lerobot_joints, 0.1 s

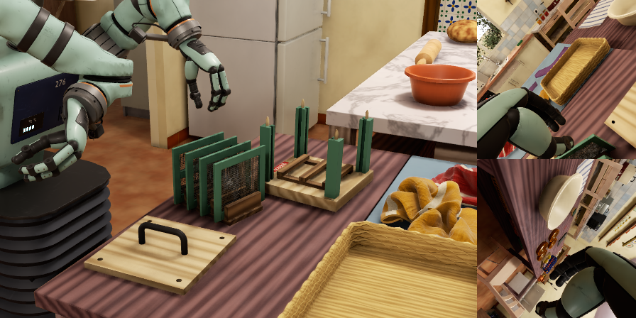R joints 161 58 -147 114 -143 129 -172, 475 -376 240, -49 -80 -34, 87 -48 -13, 33, tips 12 16 104, 18 62 105, 3 62 105. L joints 148 47 -103 101 115 -76 101, 543 -9 240, 2 -2 -100, -100 10 -2, 17, tips 13 -24 104, 17 -54 105, 4 -54 105. Torso joints 129. Base. Camera 1100 -942 564, -43 82 -37, 89 47 0
{"right_j1.pos": 160.5, "right_j2.pos": 58.1, "right_j3.pos": -146.9, "right_j4.pos": 113.9, "right_j5.pos": -142.6, "right_j6.pos": 129.2, "right_j7.pos": -171.8, "right_grip.pos": 41, "right_thumb_x.pos": 12.4, "right_thumb_y.pos": 16.5, "right_thumb_z.pos": 104.5, "right_index_x.pos": 17.5, "right_index_y.pos": 61.9, "right_index_z.pos": 105.2, "right_middle_x.pos": 3.4, "right_middle_y.pos": 61.8, "right_middle_z.pos": 105.5, "left_j1.pos": 148.2, "left_j2.pos": 46.7, "left_j3.pos": -103.1, "left_j4.pos": 100.5, "left_j5.pos": 115.0, "left_j6.pos": -75.8, "left_j7.pos": 101.3, "left_grip.pos": 21, "left_thumb_x.pos": 12.6, "left_thumb_y.pos": -24.5, "left_thumb_z.pos": 104.1, "left_index_x.pos": 17.5, "left_index_y.pos": -54.0, "left_index_z.pos": 105.2, "left_middle_x.pos": 3.6, "left_middle_y.pos": -54.1, "left_middle_z.pos": 105.0, "t1.pos": 129.1, "forward.pos": 0.0, "left.pos": 0.0, "turn_left.pos": 0.0}

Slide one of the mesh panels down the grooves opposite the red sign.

{"right_j1.pos": 160.6, "right_j2.pos": 58.1, "right_j3.pos": -146.9, "right_j4.pos": 114.0, "right_j5.pos": -142.6, "right_j6.pos": 129.2, "right_j7.pos": -171.8, "right_grip.pos": 41, "right_thumb_x.pos": 12.8, "right_thumb_y.pos": 16.8, "right_thumb_z.pos": 104.5, "right_index_x.pos": 18.2, "right_index_y.pos": 61.4, "right_index_z.pos": 105.2, "right_middle_x.pos": 3.4, "right_middle_y.pos": 61.8, "right_middle_z.pos": 105.5, "left_j1.pos": 147.7, "left_j2.pos": 47.5, "left_j3.pos": -103.1, "left_j4.pos": 101.5, "left_j5.pos": 114.1, "left_j6.pos": -75.3, "left_j7.pos": 101.1, "left_grip.pos": 21, "left_thumb_x.pos": 13.1, "left_thumb_y.pos": -25.1, "left_thumb_z.pos": 104.3, "left_index_x.pos": 17.7, "left_index_y.pos": -54.2, "left_index_z.pos": 104.6, "left_middle_x.pos": 3.7, "left_middle_y.pos": -53.7, "left_middle_z.pos": 104.9, "t1.pos": 129.1, "forward.pos": 0.1, "left.pos": 0.0, "turn_left.pos": 0.0}
